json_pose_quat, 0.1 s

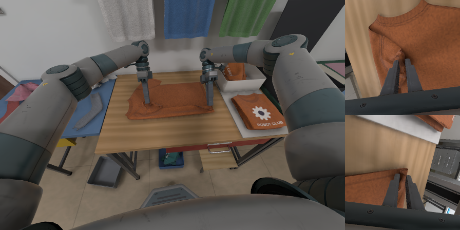R 562 -301 33, -72 4 -69, -69 4 72, 16. L 642 47 35, -44 3 -90, 90 -5 -44, 15. Base. Camera 131 -14 537, 60 -10 -79, -17 -99 0
{"right": {"position": [0.562, -0.301, 0.033], "rotation": [0.270, 0.631, -0.669, -0.285], "gripper": 0.016}, "left": {"position": [0.642, 0.047, 0.035], "rotation": [0.164, -0.709, -0.668, 0.155], "gripper": 0.015}, "base": [0.000, 0.000, 0.000]}

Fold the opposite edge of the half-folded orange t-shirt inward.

{"right": {"position": [0.566, -0.302, 0.036], "rotation": [0.245, 0.641, -0.679, -0.260], "gripper": 0.023}, "left": {"position": [0.646, 0.046, 0.036], "rotation": [0.150, -0.712, -0.670, 0.144], "gripper": 0.022}}
